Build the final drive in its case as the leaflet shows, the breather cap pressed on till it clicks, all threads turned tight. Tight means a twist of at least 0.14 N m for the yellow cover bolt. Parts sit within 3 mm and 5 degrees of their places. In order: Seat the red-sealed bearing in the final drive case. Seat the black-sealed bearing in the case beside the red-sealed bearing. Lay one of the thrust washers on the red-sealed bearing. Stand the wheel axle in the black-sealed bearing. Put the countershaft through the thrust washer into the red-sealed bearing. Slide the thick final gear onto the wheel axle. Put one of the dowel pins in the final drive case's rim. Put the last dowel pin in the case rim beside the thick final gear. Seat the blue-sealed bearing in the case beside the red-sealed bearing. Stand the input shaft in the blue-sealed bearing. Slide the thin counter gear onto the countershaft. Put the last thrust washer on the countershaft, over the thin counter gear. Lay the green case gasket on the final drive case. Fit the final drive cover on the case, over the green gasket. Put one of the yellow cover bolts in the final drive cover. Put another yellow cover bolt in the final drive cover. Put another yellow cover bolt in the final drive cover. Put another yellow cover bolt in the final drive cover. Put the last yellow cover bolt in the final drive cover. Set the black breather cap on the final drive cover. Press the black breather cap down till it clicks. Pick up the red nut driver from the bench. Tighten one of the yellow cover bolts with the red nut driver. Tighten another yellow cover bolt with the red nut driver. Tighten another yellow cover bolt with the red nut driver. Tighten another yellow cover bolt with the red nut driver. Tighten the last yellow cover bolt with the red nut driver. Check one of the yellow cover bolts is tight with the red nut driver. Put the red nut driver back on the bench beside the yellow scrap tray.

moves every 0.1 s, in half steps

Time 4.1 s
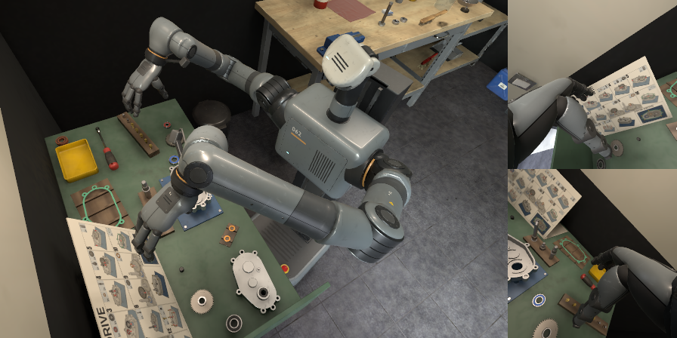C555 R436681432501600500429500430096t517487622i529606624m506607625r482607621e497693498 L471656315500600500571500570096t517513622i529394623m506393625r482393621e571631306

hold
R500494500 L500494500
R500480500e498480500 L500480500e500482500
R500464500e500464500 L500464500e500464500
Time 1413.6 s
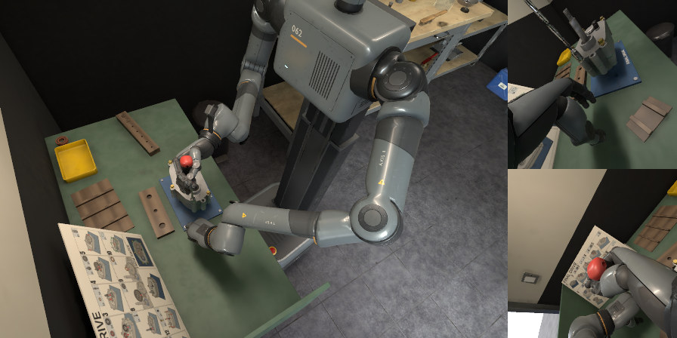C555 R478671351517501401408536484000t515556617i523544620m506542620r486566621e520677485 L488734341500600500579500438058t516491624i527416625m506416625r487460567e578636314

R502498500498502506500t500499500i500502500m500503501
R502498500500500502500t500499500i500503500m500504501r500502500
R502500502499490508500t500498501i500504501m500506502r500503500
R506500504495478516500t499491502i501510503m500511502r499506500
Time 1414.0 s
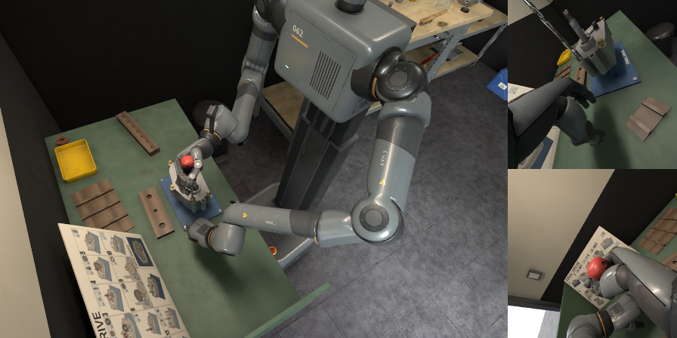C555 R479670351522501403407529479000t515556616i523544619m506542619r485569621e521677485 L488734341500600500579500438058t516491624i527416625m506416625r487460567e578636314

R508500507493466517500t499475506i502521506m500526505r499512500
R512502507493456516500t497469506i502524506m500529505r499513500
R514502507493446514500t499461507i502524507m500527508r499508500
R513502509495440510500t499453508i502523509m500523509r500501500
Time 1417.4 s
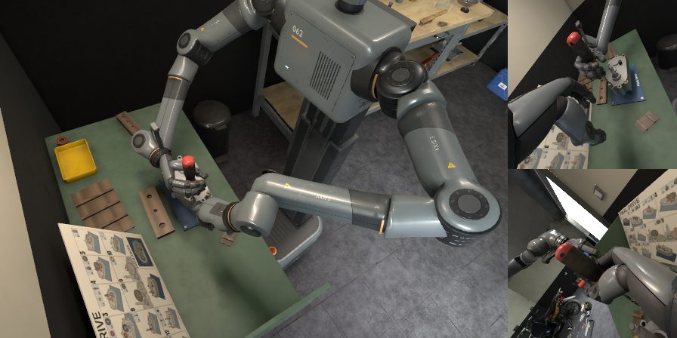C555 R484683363599498486486501401007t517535624i525559625m506558625r486558621e469653469 L498684333500600500586500449058t516491624i527416625m506416625r487460567e601607306

Rt500501500i500498500m500499500 L490406525500474498500e512458501
Rt500503499 L486406531500472498500e506462500
Rt500506498i500496499m500498499 L483408535502472500500e498468502
Rt500499500i500501500m500499500 L479414539502472500500
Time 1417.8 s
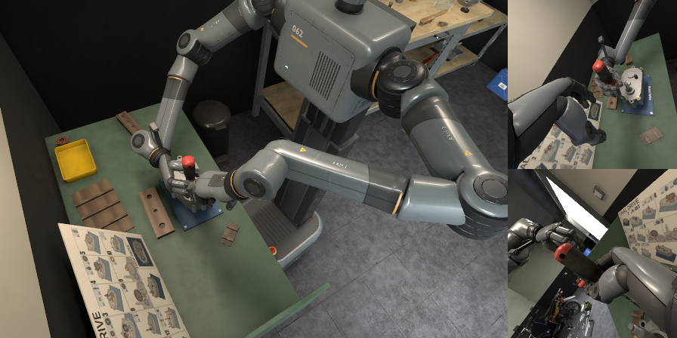C555 R483683363599498486486501401002t517539623i524557624m506557624r486557621e469653468 L495664339500600500595500467058t516491624i527416625m506416625r487460567e602599306

Ri500500501m500501500 L473420544500470500500
Ri500501501m500501501 L468442550500468500500
L462464551500468500500
L460486553500470500500
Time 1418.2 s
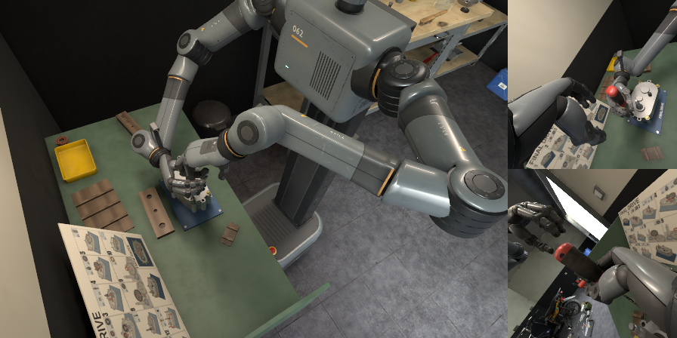C555 R484683363599498486486501401004t517537623i524557625m506557625r486557621e469653468 L489651350501600500600499490058t516491624i527416625m506416625r487460567e593598306

L460498553500474500500
L460504549500474500500
L462506545500476502500
L473510536500480502500e445512512
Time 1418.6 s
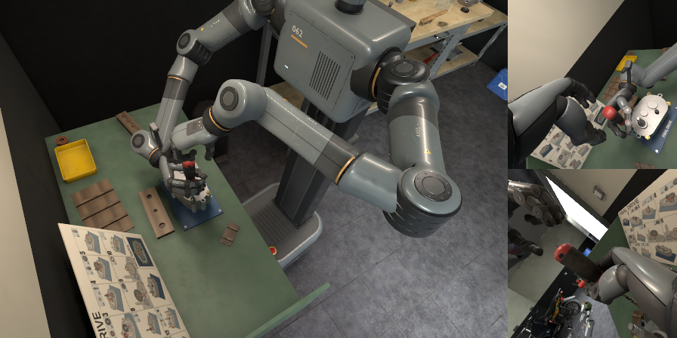C555 R483683363599498486486501401004t517536623i524557625m506557625r486557621e469653468 L480651360501600500599500510058t516491624i527416625m506416625r487460567e577602307

L482514525500486500500e459508509
R502500500 L489518515e473510506
L495522510500498500500e486510503
L500514504e494506502
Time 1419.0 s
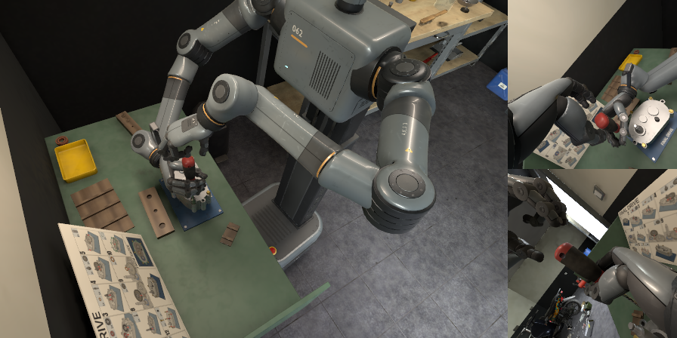C555 R484683363599498486486501401004t517536623i524557625m506557625r486557621e469653469 L477655364501600500599499517058t516491624i527416625m506416625r487460567e570604309

hold
hold
hold
L500506500500496500500t500497500i500502500m500503500
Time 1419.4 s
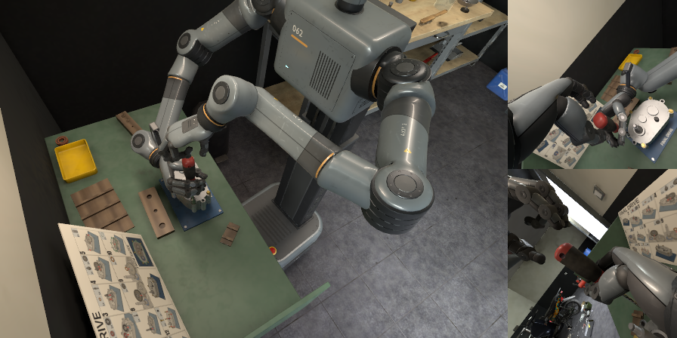C555 R484683363599498486486501401004t517536623i524557625m506557625r486557621e469653468 L477655364501600500599499517058t516491624i527416625m506416625r487460567e570605309

L498516500500492500500t500495500i500501500m500502500r500500499
L500526500500486500500t501491500i500503500m500504500r500500498
L500530498500482502500t500496500i500504500m500504500r500501500
L500530500500486502500t500497500i500505500m500504500r500500501
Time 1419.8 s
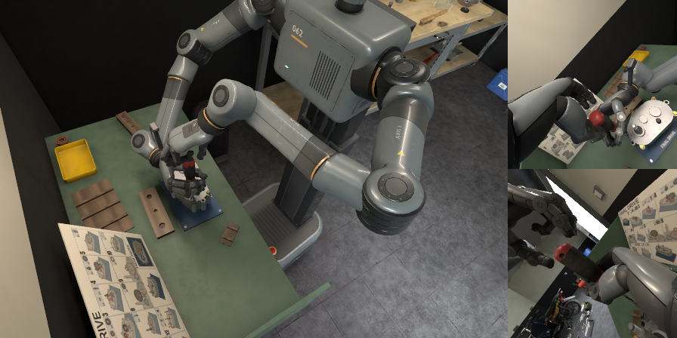C555 R483683363599498486486501401004t517536623i524557625m506557625r486557621e469653468 L476660364500600500596500527048t517484624i527419625m506420625r487460566e569608310

L502528500500492500500t500499500i500501500m500502500r500500501
L502528500t500494499i500502499m500503499r500499499
L500528500500498500500t500499500i500502500m500501500r500500499
L500528500t500501500i500502500r500500501
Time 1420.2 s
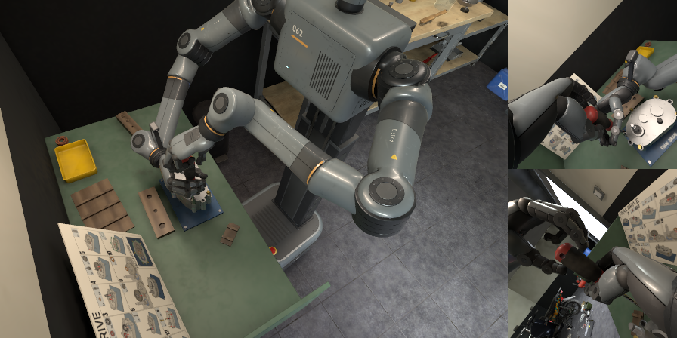C555 R484683363599498486486501401004t517536623i524557625m506557625r486557621e469653468 L477666364500600500595500530041t517481623i526422624m506423624r487459566e568612310

L500524500r500500501
L500514500
hold
hold
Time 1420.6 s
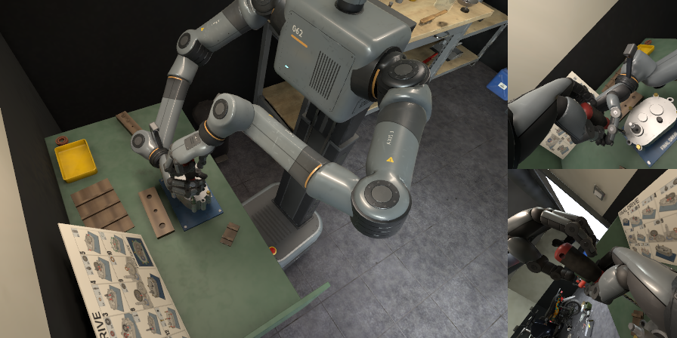C555 R483683363599498486486501401004t517536623i524557625m506557625r486557621e469653468 L477670364500600500595500531044t517483623i526423625m506423625r487460567e568614311

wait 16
Lt500496500i500504500m500504500
Lt500491500i499510500m500510500
Lt500488500i499512500m500512500
Lt500489500i499512500m500512500
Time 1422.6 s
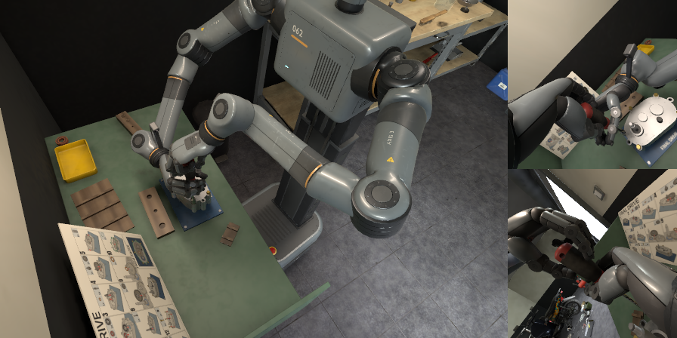C555 R483683363599498486486501401004t517536623i524557625m506557625r486557621e469653468 L477670364500600500595500531029t517476624i525431625m506431625r487460567e568614311

Lt500499500i499506500m500501500
L500500500t501496499i500502499m500502498r500500499
Lt501489497i500503498m500504497r500500497
Lt502484496i500505498m500507497
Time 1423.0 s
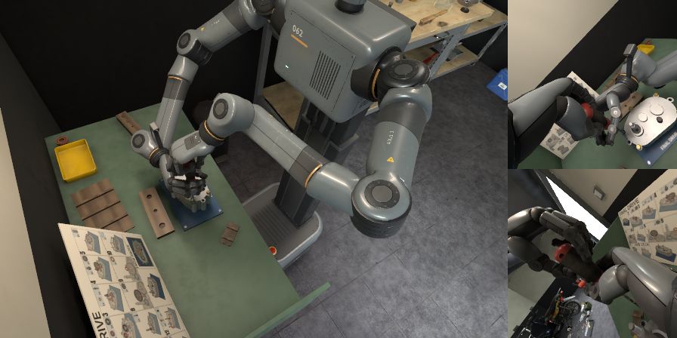C555 R484683363599498486486501401004t517536623i524557625m506557625r486557621e469653468 L477670364500600500595500531027t517477624i525434625m506432625r487460566e568614311

Lt501489497i500504498m500505498r500500497
L500498500500502500500i500505499r500500497
Lr500500497
L500498500500502500500t501489498m500506498r500500497
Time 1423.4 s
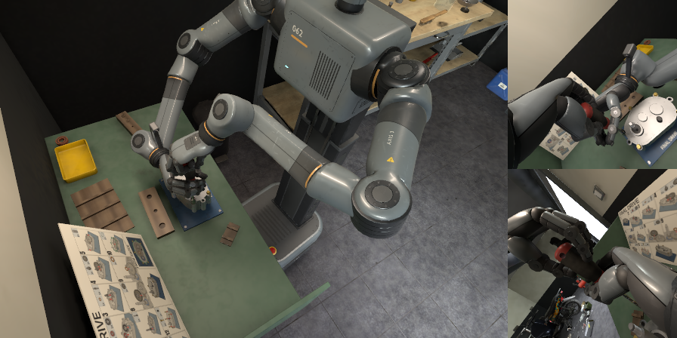C555 R483683363599498486486501401004t517536623i524557625m506557625r486557621e469653468 L476670364500600500595500530026t517476623i525433625m506432624r487459562e568614311

L500498500500506500500r500500497
L500498500500516500500
L502498500500524500500t501488497i500506498r500499497
L502498500500528500500t500488497i499507498m500507498e515484493
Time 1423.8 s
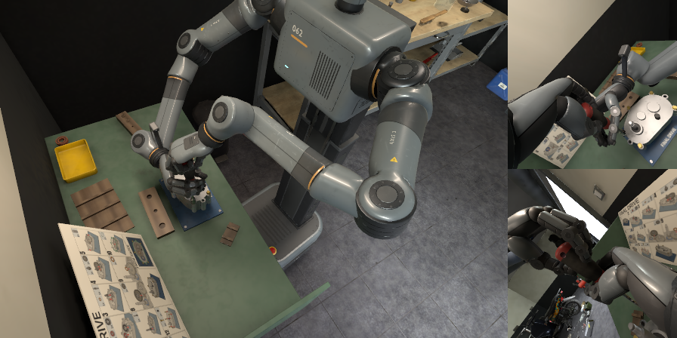C555 R483683363599498486486501401004t517536623i524557625m506557625r486557621e469653468 L476669364500600500598500519020t518472623i525436624m506434624r487459559e570613310

L502500500500528500500t500490497m500507498
Lt500492499i500504500m500506499r500499499
L500500500502504500500t501492498i500504499
Lr500499499
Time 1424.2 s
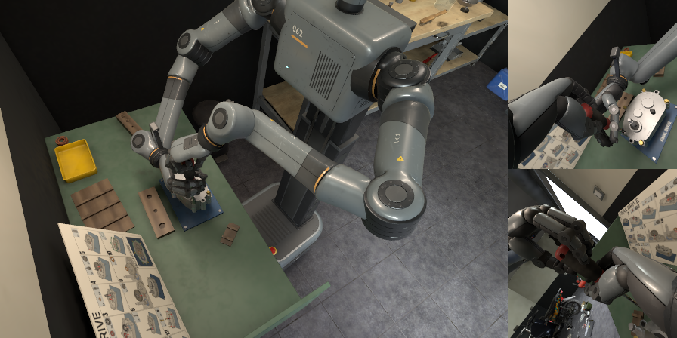C555 R484683363599498486486501401004t517536623i524557625m506557625r486557621e469653468 L477669364500600500600500506022t517473623i525436625m506434625r487458557e572611309

Lt501490498
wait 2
Lt501488497
L500504500t501485497
Lt501483496i499506499m500508497
hold
Lm500509497
Li499507498
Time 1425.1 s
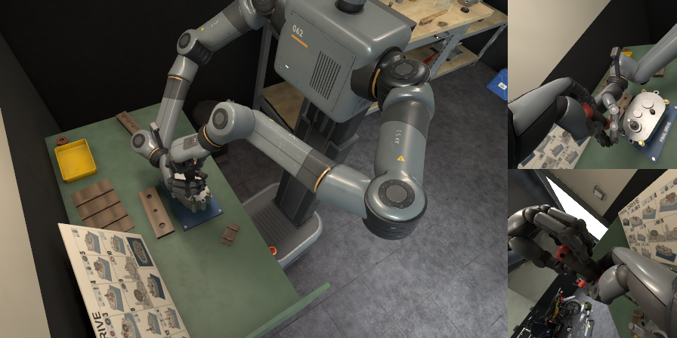C555 R484683363599498486486501401004t517536623i524557625m506557625r486557621e469653468 L477669364500600500600500507024t517475624i525435625m506433625r486457556e572611309

L500504498500510500500
L500502498500522500500
L500502498500520500500
L500502498500510500500i500505499m500509497
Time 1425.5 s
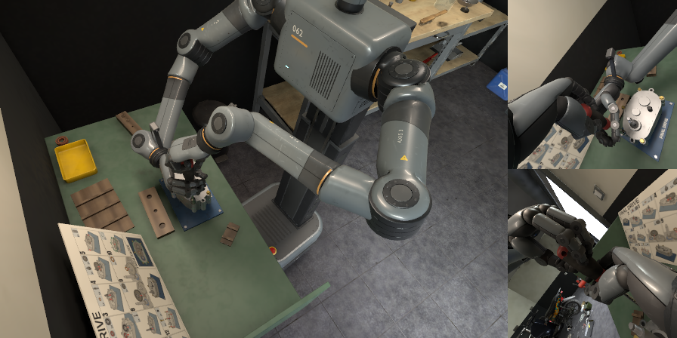C555 R484683363599498486486501401004t517536623i524557625m506557625r486557621e469653468 L476669364500600500600500496018t518471623i525438624m506434625r486457556e573610308

hold
Lt500487496m500511496
hold
L500502500500510498500
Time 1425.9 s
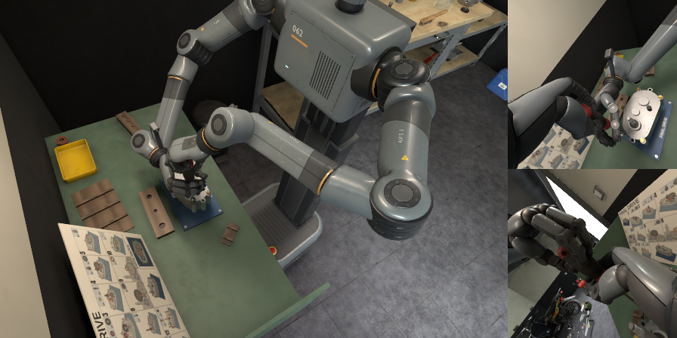C555 R484683363599498486486501401004t517536623i524557625m506557625r486557621e469653468 L477669364500600500600500493019t518472623i525438624m506434625r486457556e573609308

L500502500500522498500
L500502500500520500500
hold
hold
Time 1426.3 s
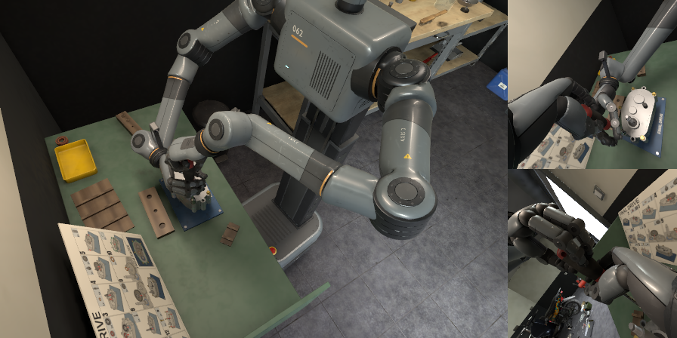C555 R484683363599498486486501401004t517536623i524557625m506557625r486557621e469653468 L477669364500600500598500483021t519473623i525437624m506434625r486457556e574608308

L500502500500514500500
L500502500500526500500t497484496m500511496
L500502498500520500500e498486500
hold
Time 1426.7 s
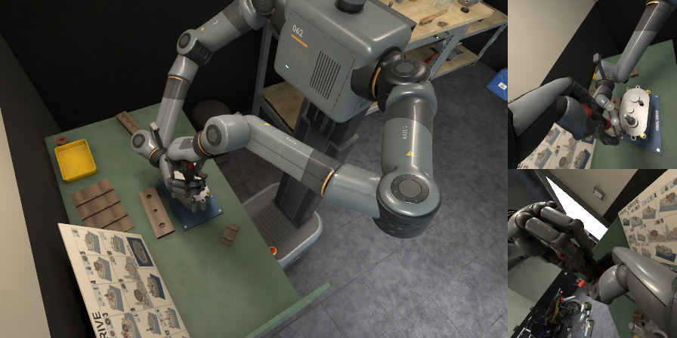C555 R484683363599498486486501401004t517536623i524557625m506557625r486557621e469653468 L477669364500600500596500471022t520474623i525437624m506434625r486457556e574606308

R500500500
hold
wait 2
Lt495484496i500505499
hold
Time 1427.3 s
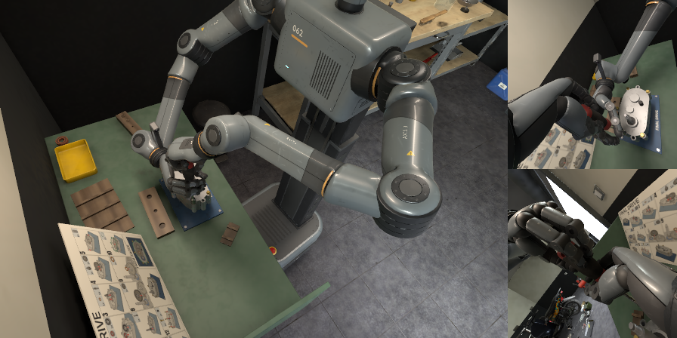C555 R484683363599498486486501401004t517536623i524557625m506557625r486557621e469653468 L477669364500600500596500471022t519474624i525437625m506434625r486457556e574606308

hold
hold
L500504500500518500500
L500504498500534500500t497479493i500506498m500513494
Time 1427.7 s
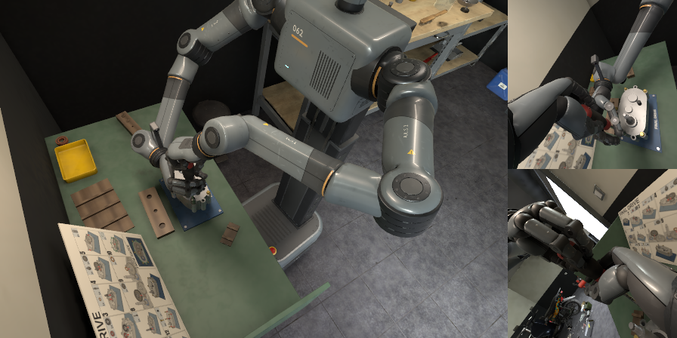C555 R484683363599498486486501401004t517536623i524557625m506557625r486557621e469653468 L477669364500600500593500463022t518474624i525438625m506433625r486457556e574605308

L500504496500540498500m500514494
L498504498500540498500
L498504498500540500500t496480494i500507498
L500502498500538500500
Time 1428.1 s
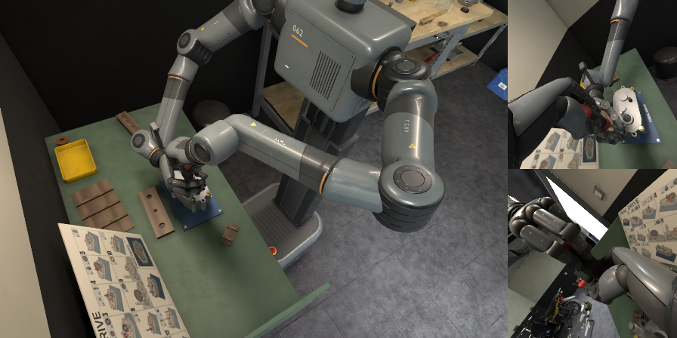C555 R484683363599498486486501401005t517536623i524557625m506557625r486557621e469653468 L477670364500600500578500438016t518470623i525440624m506434625r486457556e572601308

L500502500500526500500i499507498m500515494
Lt497484495
hold
hold
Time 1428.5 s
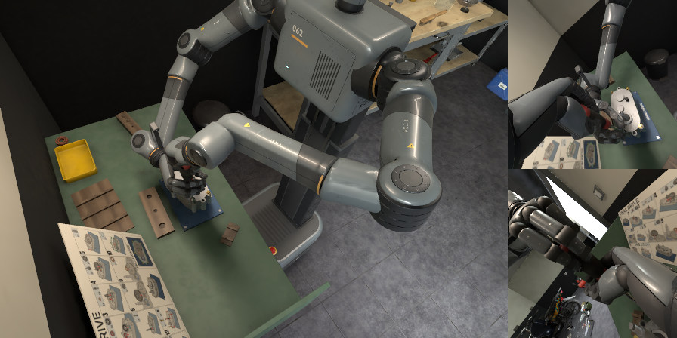C555 R484683363599498486486501401005t517536623i524557625m506557625r486557621e469653468 L477670364500600500573500432016t517470623i525442623m506433625r486457556e572601309

Lt499492498i500502499m500508497
L500502500500500498500t500499500i500499500m500501500
Ri500499499 L500502500500494498500t500501500i500498500m500499500e500492500
L502504500500482498500t500501500i500497501m500499500
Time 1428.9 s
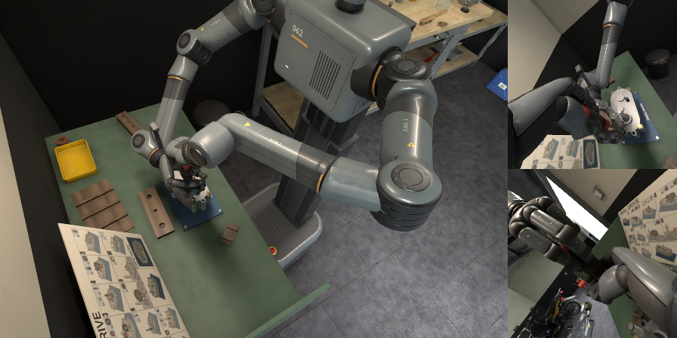C555 R483683363599498486486501401004t517536623i524557625m506557625r486557621e469653468 L477670364500600500576500435019t517472623i525441623m506431625r486457556e571600309

L502504500500462500500t500501500i500497501m500499500
L502502500500444500500t500502500i500497501m500498500
L502502500500428500500t500509500i501486500m500493499r500501504
L500502500500418500500t500516500i502479500m500487499r500501505
